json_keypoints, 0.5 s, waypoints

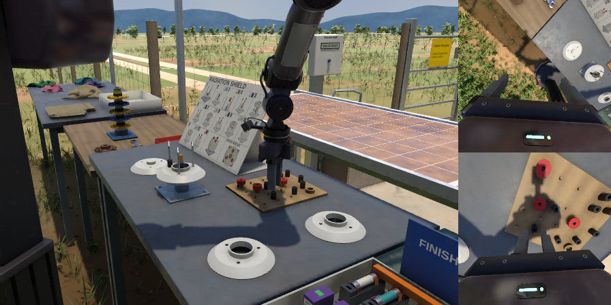R 378 -398 53, 0 0 -100, 98 -18 0, 24. L 461 316 444, 0 0 -100, 0 -100 0, 110. Base. Camera -511 -593 440, 89 32 -32, 34 -94 0
{"right": {"points": [377.7, -398.9, 173.4, 356.2, -394.6, 53.3, 399.6, -402.3, 53.4]}, "left": {"points": [461.2, 316.1, 563.8, 461.0, 251.1, 443.8, 461.0, 381.1, 443.7]}, "base": [0.0, 0.0, 0.000]}

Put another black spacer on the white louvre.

{"right": {"points": [377.7, -398.7, 153.6, 367.8, -396.5, 33.6, 387.6, -400.0, 33.6]}, "left": {"points": [461.5, 316.3, 563.6, 461.4, 251.2, 443.7, 461.4, 381.2, 443.5]}}
